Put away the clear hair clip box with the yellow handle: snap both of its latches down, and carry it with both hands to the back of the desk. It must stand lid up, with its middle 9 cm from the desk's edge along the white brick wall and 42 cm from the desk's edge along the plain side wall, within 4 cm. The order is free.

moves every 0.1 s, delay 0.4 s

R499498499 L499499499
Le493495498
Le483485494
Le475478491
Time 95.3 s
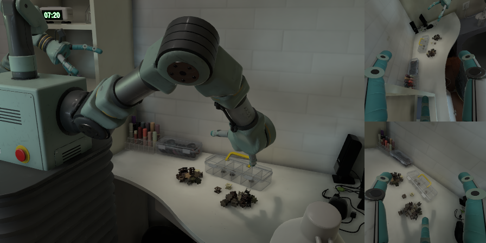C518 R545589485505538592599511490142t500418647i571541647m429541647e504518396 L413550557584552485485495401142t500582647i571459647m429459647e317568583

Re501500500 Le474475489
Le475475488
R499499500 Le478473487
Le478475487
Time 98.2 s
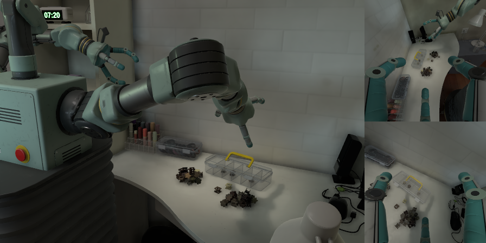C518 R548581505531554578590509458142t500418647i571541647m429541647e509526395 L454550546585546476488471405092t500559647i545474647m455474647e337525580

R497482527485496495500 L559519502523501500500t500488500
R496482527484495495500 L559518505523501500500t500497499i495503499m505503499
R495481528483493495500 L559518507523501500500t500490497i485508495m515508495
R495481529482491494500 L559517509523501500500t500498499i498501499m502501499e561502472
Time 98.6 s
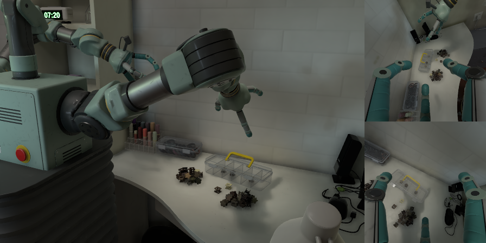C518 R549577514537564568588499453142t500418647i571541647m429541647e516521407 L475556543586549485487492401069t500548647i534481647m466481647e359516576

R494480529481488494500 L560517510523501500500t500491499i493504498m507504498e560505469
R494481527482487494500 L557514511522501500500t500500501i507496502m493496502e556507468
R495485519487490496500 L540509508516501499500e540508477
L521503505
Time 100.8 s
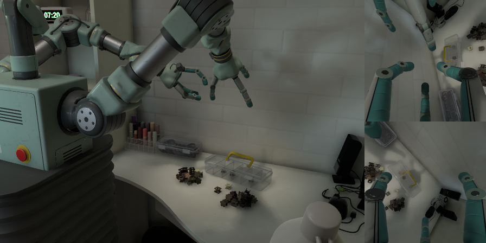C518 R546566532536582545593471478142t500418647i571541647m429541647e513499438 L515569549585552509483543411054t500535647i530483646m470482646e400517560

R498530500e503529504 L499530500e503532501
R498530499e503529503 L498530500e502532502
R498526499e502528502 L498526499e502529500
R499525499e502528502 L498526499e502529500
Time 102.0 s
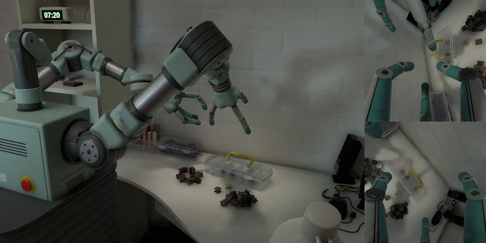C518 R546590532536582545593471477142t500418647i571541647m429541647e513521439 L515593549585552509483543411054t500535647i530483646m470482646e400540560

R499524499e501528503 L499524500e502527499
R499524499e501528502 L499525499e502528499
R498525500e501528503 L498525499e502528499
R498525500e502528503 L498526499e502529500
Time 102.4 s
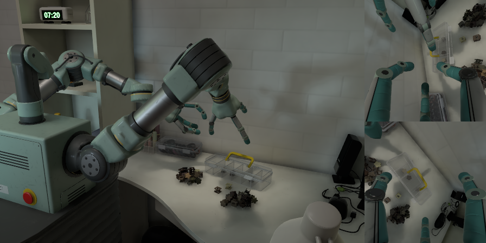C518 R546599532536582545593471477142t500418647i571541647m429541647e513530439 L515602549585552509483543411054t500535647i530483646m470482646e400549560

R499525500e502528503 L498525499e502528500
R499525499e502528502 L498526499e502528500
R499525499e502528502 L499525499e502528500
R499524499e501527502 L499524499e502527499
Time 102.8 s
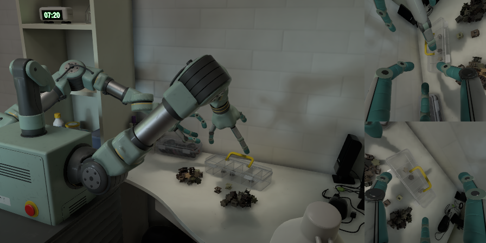C518 R546607532536582545593471478142t500418647i571541647m429541647e513539438 L515610549585552509483543411054t500535647i530483646m470482646e400558560

R498520500e501527502 L499520500e501525498
R499515500e500523501 L498515500e500520497
R498508500e500516501 L498509500e500513497
R499503499 Le501506498
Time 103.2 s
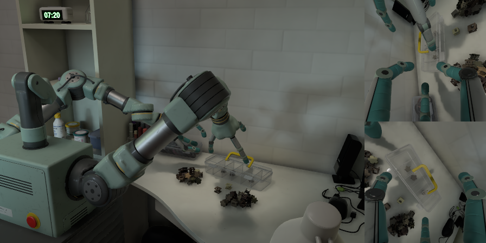C518 R546616532536582545593471478142t500418647i571541647m429541647e513548439 L515619549585552509483543411054t500535647i530483646m470482646e400567560

hold
hold
hold
hold
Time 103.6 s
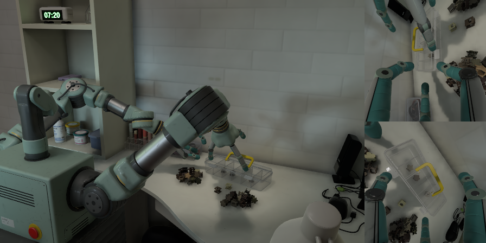C518 R546623532536582545593472477142t500418647i571541647m429541647e513556438 L515626549585552509483542411054t500535647i530483646m470482646e400574560

hold
R500505501e508508503 L500502500500501500500
R501511503e514514504 L502504500500502501500
R503517504e517516507 L504507501
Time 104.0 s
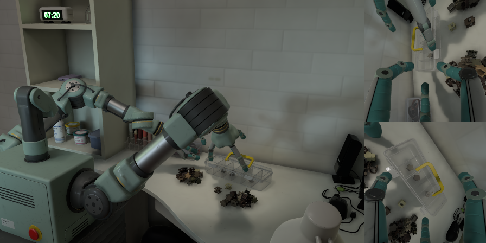C518 R546623532536582545593471477142t500418647i571541647m429541647e513556438 L515626549585552509483543411054t500535647i530483646m470482646e400574559

R504517504499500500500e513512509 L505507501500503501500
R503515503498500501500e509508511 L505507501500503500500
R501513503497500501500e507506511 L504507501500503500500
R500512502497500502500e506505512 L504507501500503500500
R501512502497500503500 L504507501500503500500
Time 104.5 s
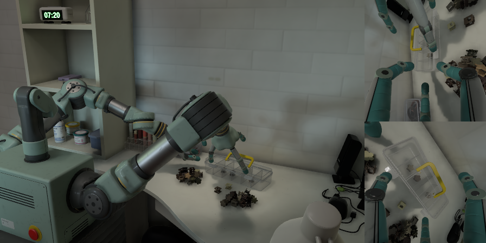C518 R547626533536582545593471478142t500418647i571541647m429541647e516559439 L516627550585553508482542411054t500535647i530483646m470482646e401574559

R502512503497500503500 L505507502500503500500
R503511504496500504500 L504507501500503501500
R502510504495500504500 L504507501500503501500
R502510503493500505500 L504507501501503501500
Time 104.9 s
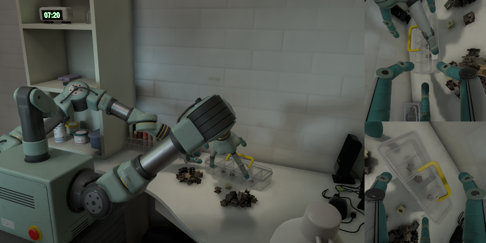C518 R548631534535584542594472478142t500418647i571541647m429541647e518561442 L518630550585553505478542412054t500535647i530483646m470482646e402576559

R501511501491500507500 L506509500
R500513500489500509500 L508510500
R499514500488500510500 L509512499
R498514500488500510500 L509511499
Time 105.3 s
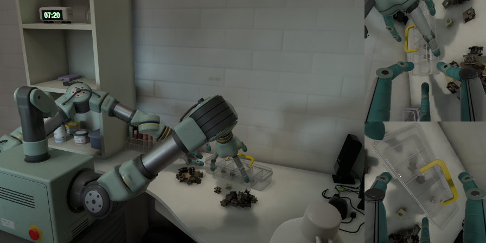C518 R549636535531587538595475480142t500418647i571541647m429541647e520562446 L520633551584554502475542413054t500535647i530483646m470482646e404578559

R498510500491500507500 L506508499
L502503499
hold
hold
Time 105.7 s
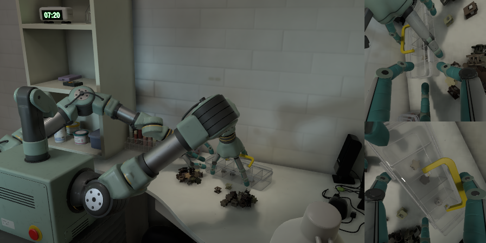C518 R549640535523593528597481482142t500418647i571541646m429541647e521564453 L523636551584554501473542414054t500535647i530483646m470482646e407581558

hold
hold
Ri498499501
hold
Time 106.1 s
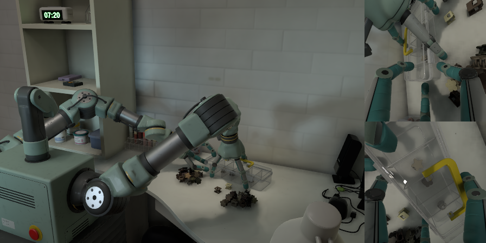C518 R549643535517596520598486483142t500418647i572542646m429541647e521564458 L525639551584554501473542413054t500535647i530483646m470482646e409583558

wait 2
Rt500508500i499499501m507496500 Lt500491500i493504501m507504501
Rt500512500m510494500 Lt500488500i490506501m510506501
Rt500511500m510494500 Lt500487500i490506500m510506500
Rt500508499i499499500m509495499 Lt500487499i488507499m512507499
Rt500506500m503498500 Lt500498499i497502498m505503498
Rm503498500 Lt500496497i493504496m508505496
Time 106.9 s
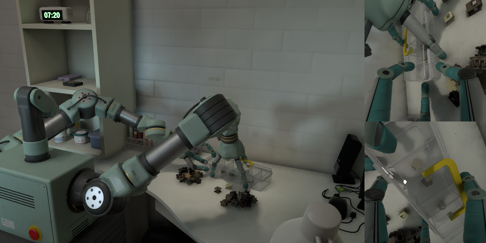C518 R549643535517596520598486483142t500423647i572542646m433539647e521564458 L525639551584554501473542413047t500531647i527484647m473484647e409583558

Rt500495501i494496503m503498501
Rt500499502i488493505m510495502 L498500498m506503497
Rt500505502i481489506m516491501 Li495502498
Rt500509502i482489505m516492501
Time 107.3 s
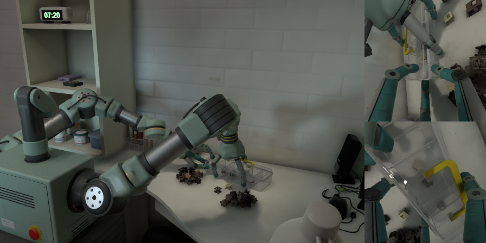C518 R549643535517596520598486483128t500434647i572541646m442533647e521564458 L525638551584554501473542413032t500523647i521488647m479488648e409583558

Rt500509501i481489504m517493500
Li495503498
Rt500507500
hold
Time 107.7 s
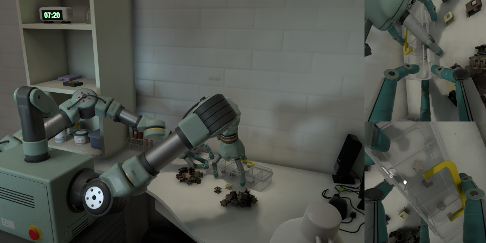C518 R549643535517596520598486483120t500434649i567539648m446527648e521564458 L525638551584554501473542413029t500522646i520489646m480489646e409583558

hold
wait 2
R499495499e503504499 L499495499
R499489500e504505497 L499489499
R503480502501500500500e505506497 L503480501500500498500
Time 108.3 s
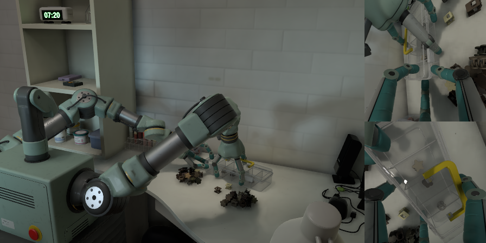C518 R549643535517596520598486483114t500437648i565538648m449524648e521564458 L525638551584554501473542413029t500522646i520489646m480488646e409583558

R508474505501499500500e503504502 L507474502500499495500t500496499m505503498
R517471510501498500500i486491503m510501500e505506509 L515473506500498492500i498501500
R524474514500496500500t500502500i487491503m509502500e508512516 L522476509500497489500e510519502
R531482517500495500500t500501500i489492503m508503500e511517523 L528485512500496487500m505504498e515532505
R534492519500495500500t500499500i492493503m506504500e511520528 L531494513500495485500t500498499i497502499
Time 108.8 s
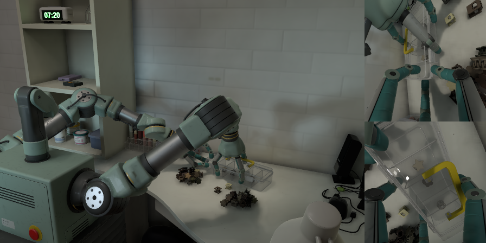C518 R549641535517597520598486483109t500440649i563537648m451522648e522565457 L525636551584554501473542413026t500521645i517490645m481489646e408582557

R534502520500495499500t500497500i494493502m505505500e512525529 L532505513500495485500
R532510519500495499500t500496500i495494502m504506500e512528529 L531512512500496485500m506503498
R527517516i495494502m503506500 L526519510501497487500
R521521512501497499500t500496499i494495502m503504500 L521522508501497490500
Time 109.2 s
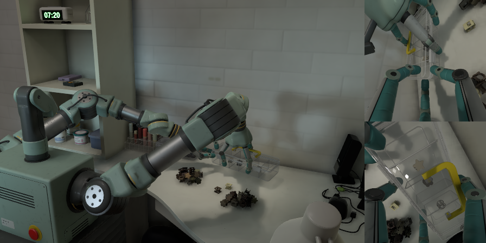C518 R556633539516597521598487486108t500440649i562538648m451522648e524568460 L531628554589545504480545413025t500520645i516491645m481489646e410585557

R513520508501497499500t500498500i492494503m505502500 L514521505501498493500
R507516506t500501500i489492503m507500500 L508517502500498495500i499500499
R502512503t500503500i488491503m509499500 L504512500
R499508502t500504500i486489504m511498500 L501509499
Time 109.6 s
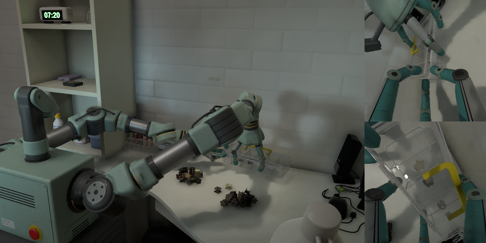C518 R568635546515597521599487491111t500438649i564538648m451524648e528576469 L542631559595531509492548412024t500520645i515492645m480489646e416602559

R498505501t500504500
Rt500502500i487490504m510499500 L500503498500501499500
Ri488490503m509500500
Rt500499500i489491503m508501500
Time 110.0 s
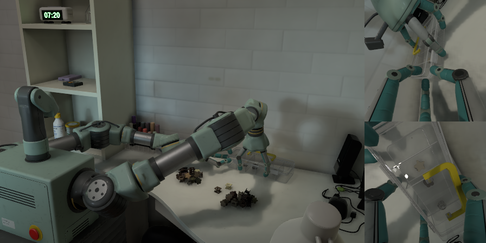C518 R572641548515596522599487493111t500438649i563539648m450524648e529580472 L546638561596526511497548413023t500520645i514492644m481489646e419615558

Ri490491503m507502500
R498503500500499500500t500498500i492492503m505503500
Rt500497500i493493503m504503501
Rt500497500i494494503m503504501
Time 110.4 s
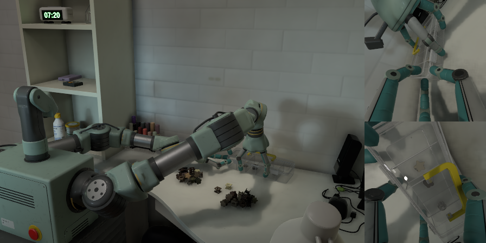C518 R572642548515596522599486493110t500440648i563539648m451523648e530581473 L546639561596525511498549413023t500519645i516491644m483488645e419617559

Rt500496500i495494503m500504501 Lt500501500i499501500m502503499
Rt500491500i499497502m492508502 Lt500507501i505497501m496499500
Rt500486499i504499500m483514500 Lt500514502i512493502m489495501
Rt500486498i505500499m484513499 Lt500514502i514492502m487494502
Rt500489498i505500499m486512497 Lm488494502
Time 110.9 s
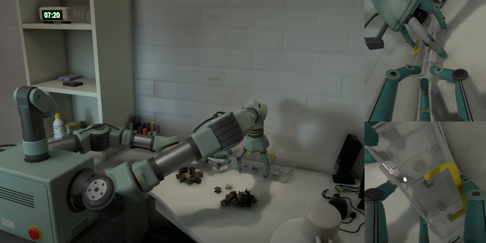C518 R572642548515596522599487493114t500437649i565540647m450524648e530581473 L546639562596524511498548413023t500519645i516490645m483488645e419617559

Rm493506498 Lm494497500
Rt500498500i502500500m498503499 Li502499500m498499500
Ri499500500 Lt500501500
R498497497503500498500 L496497498500500501500
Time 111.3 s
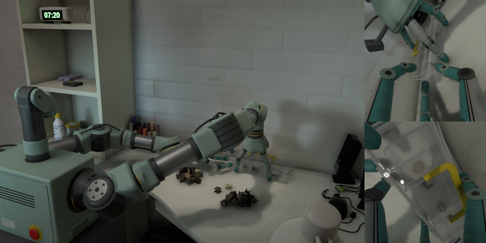C518 R572643548514596522599487494141t500422647i570541647m433537648e530581473 L546639561596525511497548413048t500533647i527484647m473484646e419617558

R496494493508500494500 L492494495500499503500
R492485489513500491500 L487488491500499506500
R489470486516500490500 L483481488500498509500
R487456484514500491500 L481474486500498512500
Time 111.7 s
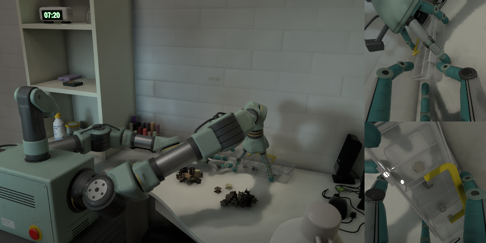C518 R572643548515596522599486494142t500418647i572541646m429541647e530581473 L546639561596524511497548413055t500535647i530482647m469482646e419617558

R486448482511500493500e496492459 L480468486500497514500
R485445480507500495500e494491467 L480464486500497516500
R485445479506500496500 L480461485500496516500
R485445478505500496500 L481462484500497516500
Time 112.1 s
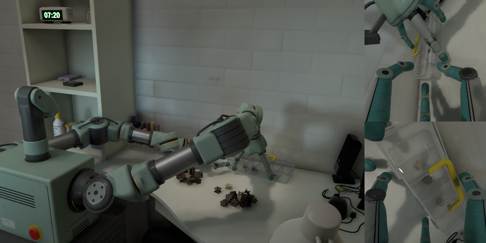C518 R570638545523591535597479491142t500418647i571541646m429541647e531580461 L543635558594531512495548412055t500535647i530482647m469482647e418610559

R484445478505500496500 L482465484500497514500
R487454482504500497500 L486473487500499511500
R491471489
R496487495 L495493497
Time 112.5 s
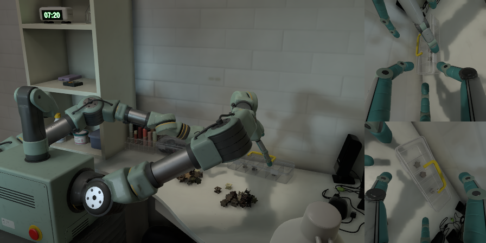C518 R566620539529585544596474489142t500418647i571541646m429541647e529576447 L537624554587547516491547412055t500535647i530482647m469482647e416588553

hold
hold
hold
hold
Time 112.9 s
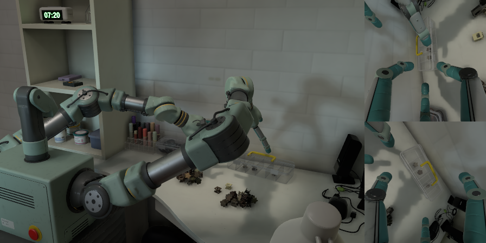C518 R563606534531582548595471488142t500418647i571541646m429541647e526573439 L533616550581556517486545412055t500535647i530482647m469482647e415578548

hold
R498498500
hold
hold
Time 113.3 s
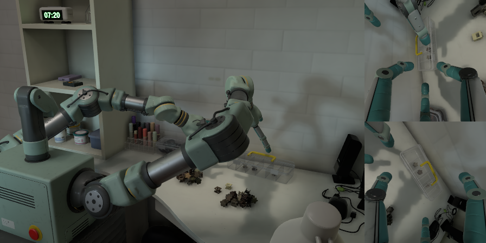C518 R563606534531582548595471488142t500418647i571541646m429541647e526572439 L533616550581557516486545412055t500535647i530482647m469482647e415578548

hold
hold
hold
hold
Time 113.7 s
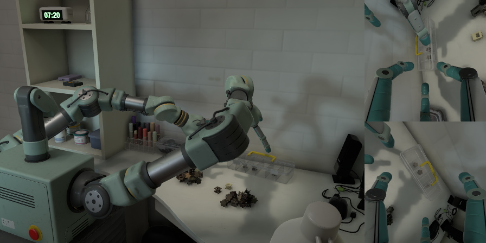C518 R563606534531582548595471488142t500418647i571541646m429541647e526572439 L533616550581557517486545412055t500535647i530482647m469482647e415578548

hold
hold
